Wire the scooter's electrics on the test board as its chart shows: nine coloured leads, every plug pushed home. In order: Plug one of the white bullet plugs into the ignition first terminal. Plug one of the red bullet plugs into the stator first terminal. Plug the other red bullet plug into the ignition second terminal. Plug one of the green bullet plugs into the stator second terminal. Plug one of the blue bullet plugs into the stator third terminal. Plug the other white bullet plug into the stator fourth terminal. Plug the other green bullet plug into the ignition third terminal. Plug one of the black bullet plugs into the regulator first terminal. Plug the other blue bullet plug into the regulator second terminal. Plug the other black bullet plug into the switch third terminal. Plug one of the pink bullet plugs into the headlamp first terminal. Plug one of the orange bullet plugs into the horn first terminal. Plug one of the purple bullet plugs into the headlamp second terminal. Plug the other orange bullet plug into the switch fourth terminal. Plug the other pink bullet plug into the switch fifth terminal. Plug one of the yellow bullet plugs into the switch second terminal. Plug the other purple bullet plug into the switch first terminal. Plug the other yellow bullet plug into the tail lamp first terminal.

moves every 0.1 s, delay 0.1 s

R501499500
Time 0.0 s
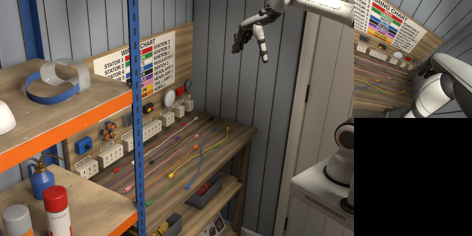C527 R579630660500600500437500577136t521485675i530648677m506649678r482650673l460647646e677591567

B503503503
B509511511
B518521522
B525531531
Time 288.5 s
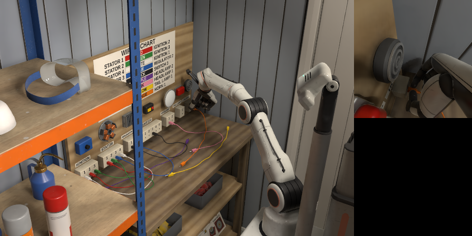C527 R527742760452587514561521577000t522550655i527579658m509564589r486561579l469560572e583680628

Rt500497500i500503500
Rt501493500i499508499m500499506r500497504l501498504
Ri499506499m500499508r500496505l500498504
Rt502497500m500499508r500499507l501497508
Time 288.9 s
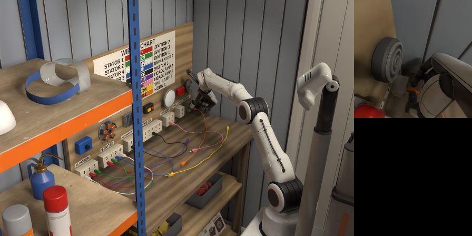C527 R527743760452587514561521577005t523547655i526584658m509563590r486560580l469559573e584680627

Rt501502500i499501500m500500509r500499504l500499505
Rm500500508
Rm500500507r500500503l500500502
Rm500500503r500500503l501500502
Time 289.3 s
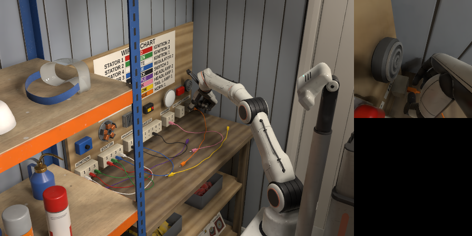C527 R527743760452587514561521577009t524545655i525588657m509562602r486558587l469557580e584680627

Rl501500502
Rm500500501r500500503l501500502
Rr500500503l500500502
Rr500500503
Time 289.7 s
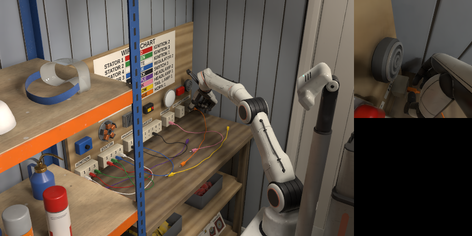C527 R527743760452587514561521577008t524546655i525588657m509562605r486558591l470556583e584680627

R499498498r500499502l500499502
hold
Rl501499501
hold
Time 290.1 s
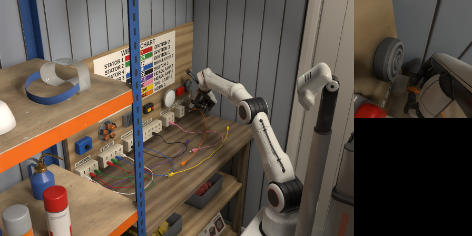C527 R527742760452587514561521577008t524546655i525588657m509562605r486557594l470555585e583680627

hold
R508492493t500501499i500498499
R514484486500501500500t501505498i501495498m500500498r500500498l500501498
R515477474501506499500t500501499i500498499m499500500r499500500l500500499
R509477464501512498500t501505499i501495498m500500497r500501498l500500498
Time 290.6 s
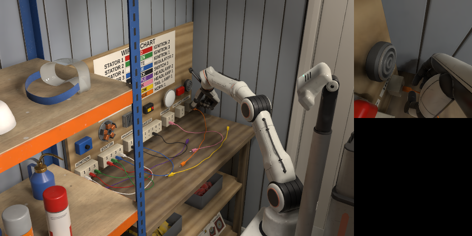C527 R531738756453587515562520576004t525548653i525585656m509562604r486557593l470556584e586676624

R500479452502518496500t500499501i500501501m500500501r500500501l500500501
R493484445501521495500t500501500i500498500m500500499r500501500l501500500
R486490441501522495500t499497501i499502501m500500502r500500502l500500501
R483495441501522495500
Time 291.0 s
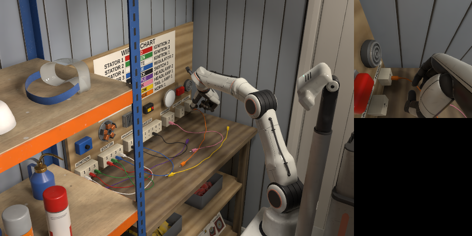C527 R531731736462588530581516557003t525549654i526584656m509562604r486557593l470556584e586664608

R480500443500522494500l500500501
R478503443499522495500
R478508445498522495500
R479512446498522495500
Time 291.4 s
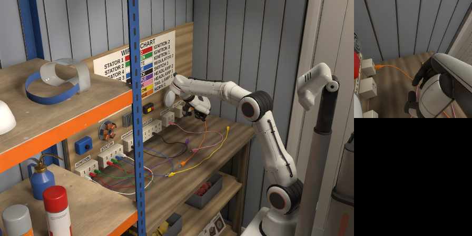C527 R524731712480589541596509527005t524547654i525586656m509562605r486557594l470556585e580662599

R479516448498521495500
R480519452498521495500
R484523462498520496500
R488526471498517497500
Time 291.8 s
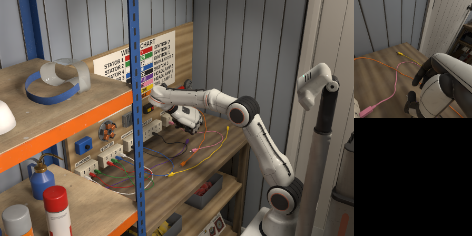C527 R516738690500590544600503495005t524547654i525586656m509562605r486557594l470556585e568667598

R494524484498510498500
R498521494499505499500
R500513499499502500500
hold
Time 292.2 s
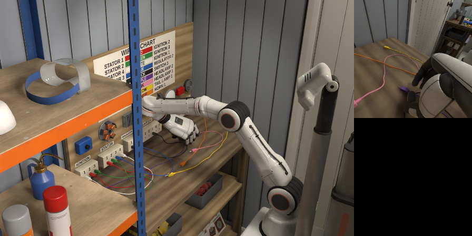C527 R514748684508590543598500482005t524547654i525586656m509562605r486557594l470556585e561674601

R501499499
hold
R501499501
R504500505499499500500
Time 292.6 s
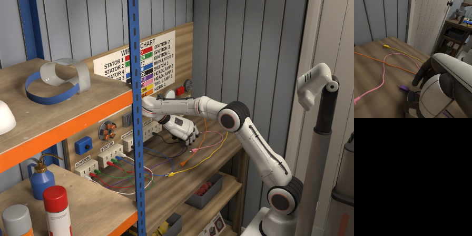C527 R514748684508590542598500482005t524547654i525586656m509562605r486557594l470556585e560674601

R507501509497498501500
R507503510497498501500
R506505509497498501500
R504508506
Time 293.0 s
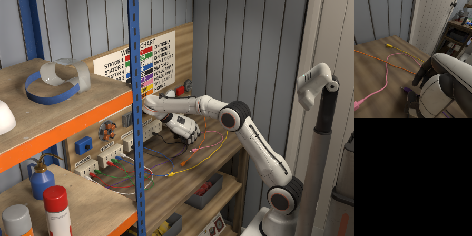C527 R516750688506592539599500484005t524547654i525586656m509562605r486557594l470556585e561674603

R504509504499499500500
R502509501499499500500
R501507500
R500504500
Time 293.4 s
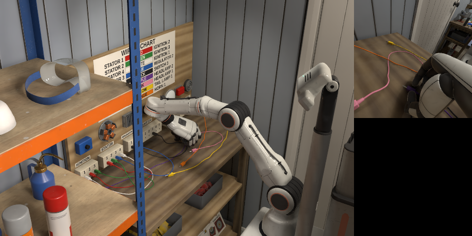C527 R517754689506593537599500485005t524547654i525586656m509562605r486557594l470556585e561675604

R501502500
R501501499
hold
hold
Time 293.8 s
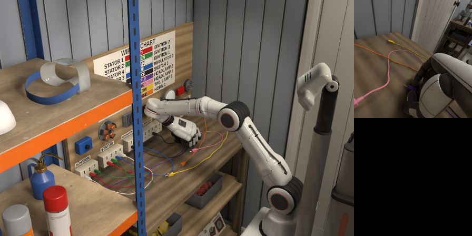C527 R517755689506593537599500485005t524547654i525586656m509562605r486557594l470556585e561675604

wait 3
R501500500
hold
hold
R501499500
hold
Rt500503500i500498500
Rt500506500i500496500
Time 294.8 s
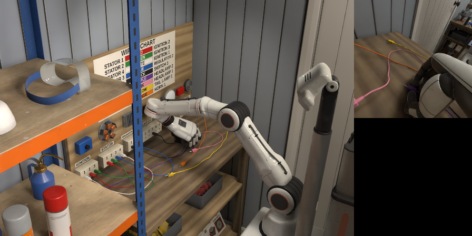C527 R517755689506593537599500485005t524547654i525586656m509562605r486557594l470556585e561675604

Ri500495500
Ri501495500
Rt500498500i500499500
Rt501502498i501497498m500500499r500500498l501500498
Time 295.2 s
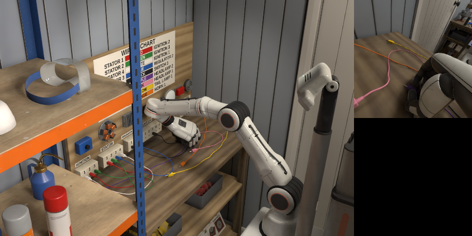C527 R517755689506593537599500485000t524552655i526582657m509562605r486557594l470556585e561675604

Rt501506497i501494496m500499495r500500496l501500496
Rt501509496i501492496r500500496
Rm500500495r500500496l501501496
Rt501508497i501492497m500500495r500500496l501501496
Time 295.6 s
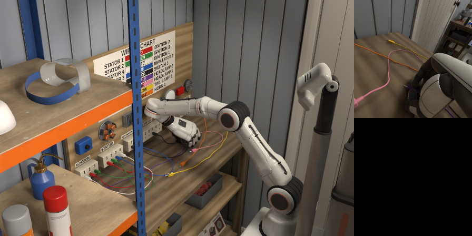C527 R517755689506593537599500485000t524553653i526581656m509561601r486557590l470556581e561676604

Rr500500496
Rm500500496r500501496l500501497
Rt502509496i502491496m500500496r500501496l500501497
R502498501t502511495i502489494m500500496r499501496l500501497
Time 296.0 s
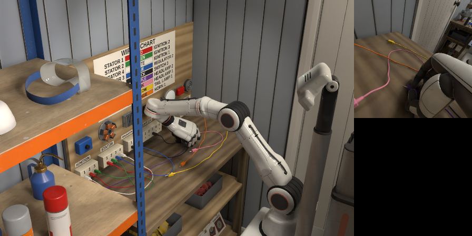C527 R517755689506593537599500485000t524553654i526581656m509561595r486558585l470557577e561676604

R507494505t503518491i504483490m500501497r499501497l500501497
R514488509500499500500t503520490i504481489m500501497r499501497
R521482515500497500500t503520490m500502498r500502498l500501498
R525477519500496501500t503520490i499481488m500502498r500502498
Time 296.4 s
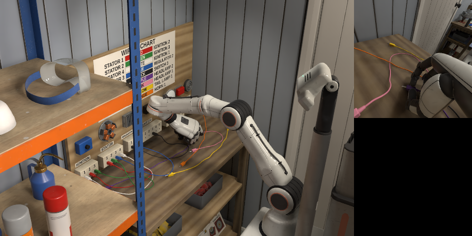C527 R521752692505593537599500487000t524554654i528580657m509562591r486559581l469559574e563674604

R526473521500494501500
R526468523500492500500r499502499
R525466524500492500500
R524465525501492501500
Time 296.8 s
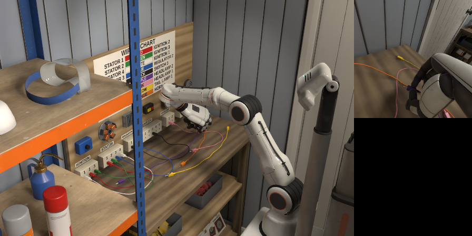C527 R532740702500593536600501497000t524554654i526580657m509564589r486561580l469559572e571668604

R522464525501491501500
R521463525501490501500
R521463525501489502500
R520463525500489502500
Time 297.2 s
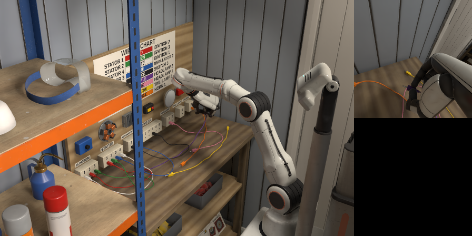C527 R541724714493593536599503511000t524554654i526580657m509564589r485561580l469559572e579664603

R519462526500488503500
R518463526500488503500
R518463527500488504500
R517463528500488504500
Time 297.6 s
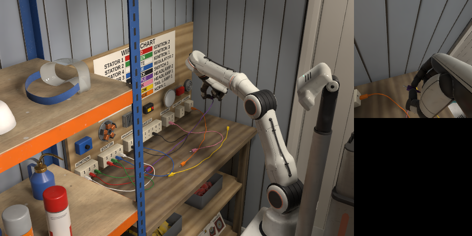C527 R548708725483593532595507529000t524554654i526581657m509564589r485561580l469559572e585663604

R515465529500488504500
R511469530500488505500
R502485527499489505500
R492501522499489505500
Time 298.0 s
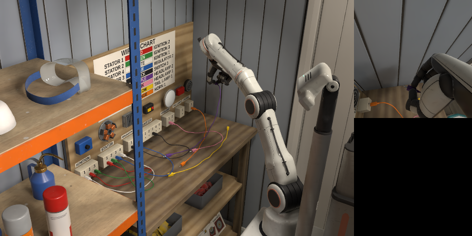C527 R553695738472592526588514546000t524554654i526581657m509564589r485561580l469559572e587667613

R481520511499489505500
R476532500498488505500
R475537491498488506500
R475537485497488506500
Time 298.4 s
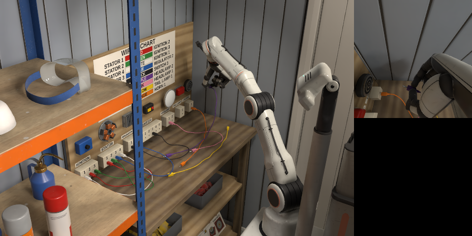C527 R544705741462591515577522560000t524553654i526581657m509564589r485561580l469559572e587670618

R475535480497489506500
R475534478497489506500
R476531474496489506500
R476529470495490505500
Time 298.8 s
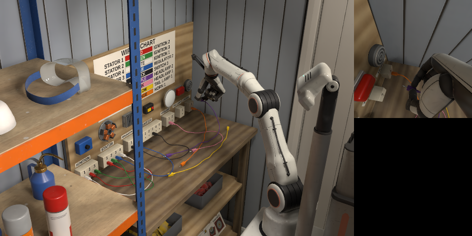C527 R533720733454588503563531571000t524553654i526581657m509564589r485561580l469559572e590665611

R475526467496491504500
R474525465496491504500
R474522468496494503500
R473521473497496502500
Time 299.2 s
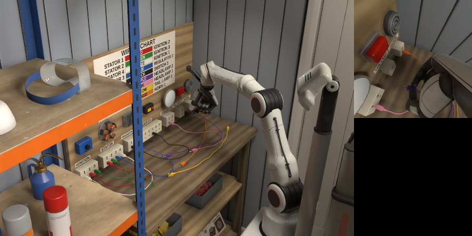C527 R522731719449586491551538577000t524553654i526581657m509564589r485561580l469559572e591661604

R473521485
R476519497
R481516506
R487511509
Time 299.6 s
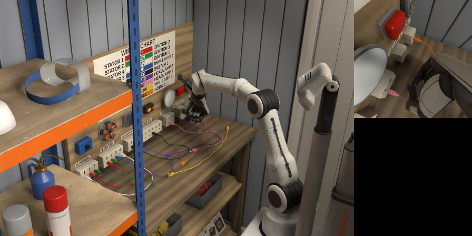C527 R511740714449585488549540577000t524553654i526581657m509564589r485561580l469559572e587662604

R494505506500500501500
hold
hold
hold
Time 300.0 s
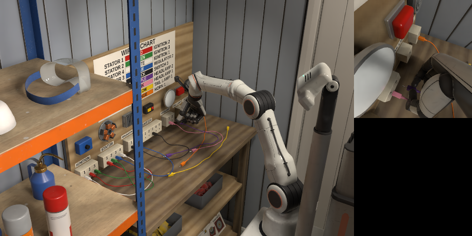C527 R508743716448585488549541577000t524553654i526581657m509564589r485561580l469559572e584665608

hold
R499498501500502500500
R497498502500504500500
R495499502500504499500
R495499501
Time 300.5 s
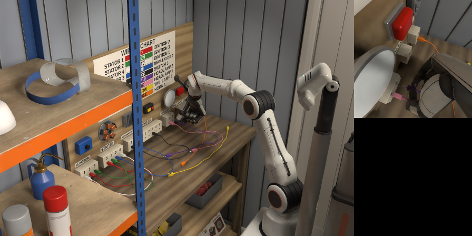C527 R507742717448585490551541576000t524553654i526581657m509564589r485561580l469559572e584665608

R495499502500501500500
R497499502500501500500
R497499502500501500500
R497498502
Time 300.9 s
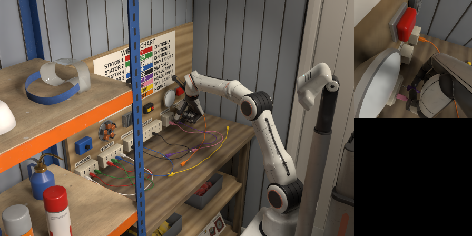C527 R505742718448585491553541574000t524553654i526581657m509564589r485561580l469559572e582667609

R497499502t505520489r500500499
R498499501
R498499501
R498498501
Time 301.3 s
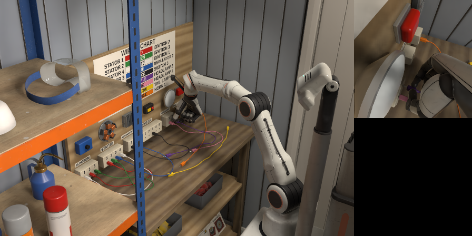C527 R504742719448585491554541574000t524553654i526581657m509564589r485561580l469559572e581668611

hold
hold
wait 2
R500499500
R499499501
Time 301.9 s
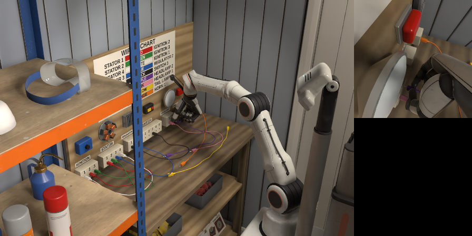C527 R503742719448585491554541574000t524554654i526580657m509564589r485561580l469559572e581668611

R497499502
R495499502
R495499503
R495499503
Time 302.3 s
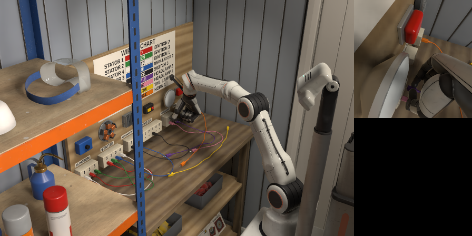C527 R502742720448585491554541574000t524554654i526580657m509564589r485561580l469559572e580669612

R494500503
R493499503
R492499504
Rt505520490
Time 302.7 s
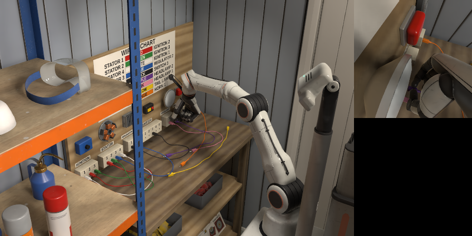C527 R502742721448585491554541574000t522554654i526581657m509564589r485561580l469559572e579670613

hold
hold
R498500500
R500500498
R501499497
